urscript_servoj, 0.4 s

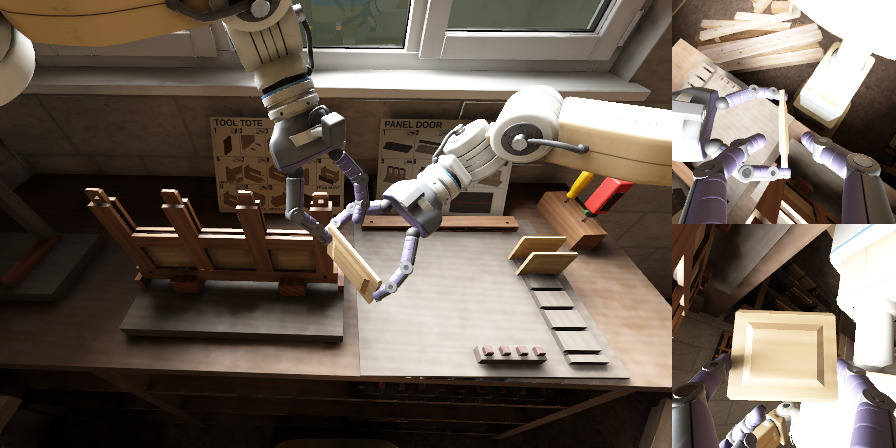R joints 94 27 -99 84 -43 54 -55, 355 -30 324, -44 74 -51, -78 -60 -19, 106, tips 0 -62 147, 0 61 148. L joints 120 -3 -107 63 -70 61 111, 363 -8 392, -35 -35 -87, -60 80 -8, 38, tips 0 27 146, 0 -27 147. Torso joints 616. Base. Head 0 46. Camera 98 -1 667, 69 0 -72, 0 -100 0
servoj([1.6399, 0.4668, -1.7285, 1.4621, -0.7588, 0.9346, -0.9637]) # right
rq_move(40) # right
set_thumb([0.000, -0.062, 0.147]) # right
set_index([0.000, 0.061, 0.148]) # right
servoj([2.0872, -0.0543, -1.8720, 1.0950, -1.2283, 1.0703, 1.9364]) # left
rq_move(179) # left
set_thumb([0.000, 0.027, 0.146]) # left
set_index([0.000, -0.027, 0.147]) # left
set_torso([0.616])
set_base([0.000, 0.000, 0.0000])
set_head([-0.0016, 0.7996])

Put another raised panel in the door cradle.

rq_move(70) # right
set_thumb([0.000, -0.047, 0.149]) # right
set_index([0.000, 0.038, 0.150]) # right
servoj([1.9646, -0.0083, -1.7421, 1.2254, -1.2089, 0.8646, 2.0303]) # left
rq_move(207) # left
set_thumb([0.000, 0.020, 0.146]) # left
set_index([0.000, -0.020, 0.147]) # left
set_base([0.000, 0.000, -0.0002])
